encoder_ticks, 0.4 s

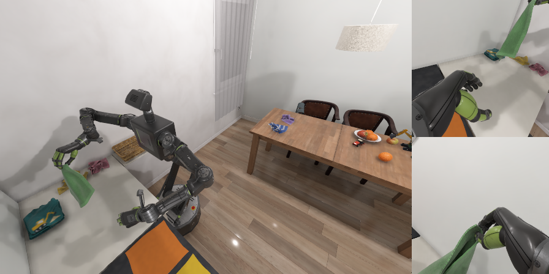R joints 114 50 -101 129 24 -57 90, 524 -81 1204, 67 24 -71, 67 23 71, 0, tips 18 45 122, 20 60 126, 4 57 124, -12 53 121, -27 55 109. L joints 53 80 -66 104 133 -45 -10, 414 253 971, -28 -65 -71, -92 40 0, 62, tips 15 -9 125, 21 -85 125, 4 -86 125, -13 -86 121, -26 -84 111. Torso joints 435. Base. Camera 496 874 1774, -63 -52 -58, -62 78 -4
3349,2612,898,3511,2321,1396,3067,0,18,45,122,20,60,126,4,57,124,-12,53,121,-27,55,109,2653,2958,1294,3236,3559,1534,1931,62,15,-9,125,21,-85,125,4,-86,125,-13,-86,121,-26,-84,111,435,0,0,2048

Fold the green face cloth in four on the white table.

3342,2549,907,3493,2320,1319,3093,0,17,56,116,20,47,121,5,54,122,-12,53,121,-27,55,109,2602,3008,1279,3332,3582,1729,1991,54,15,-17,125,21,-79,125,4,-82,125,-13,-85,121,-27,-88,109,435,0,0,2048
